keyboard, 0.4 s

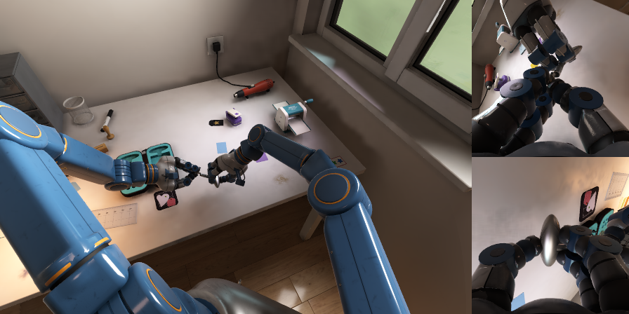R -60 686 477, -65 75 -10, -74 -66 -12, 15, tips 0 -20 115, 16 18 117, -15 18 117. L -146 646 467, 82 45 37, 1 62 -78, 0, tips 0 8 116, 16 -10 120, -16 -4 118. Camera 753, 0 77 64, 100 0 0

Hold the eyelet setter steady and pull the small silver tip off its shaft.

R> x15 L> a1 r1 thumb 0 4 3 index 3 -2 1 middle 1 -3 1
